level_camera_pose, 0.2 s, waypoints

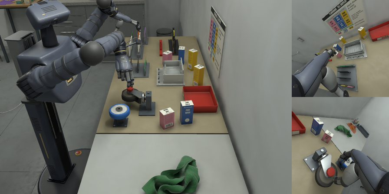R -111 642 1122, 0 100 0, 30 0 -95, 52, tips 15 13 124, 24 80 125, 6 80 125, -10 40 66, -21 39 59. L -129 500 1407, 0 100 0, -91 0 -42, 96, tips 15 36 106, 21 -129 107, 4 -130 108, -13 -131 104, -31 -125 83. Base. Camera 801, -2 55 84, 100 3 0
R472661530500600500530500405052t500500500i500500500m500500500r500500500l500500500 L468625602500600500409500458096t500500500i500500500m500500500r500500500l500500500 B500500500

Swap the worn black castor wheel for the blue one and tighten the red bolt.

R473662533500600500528500404052l500500501 L468625601t500501500l500500501
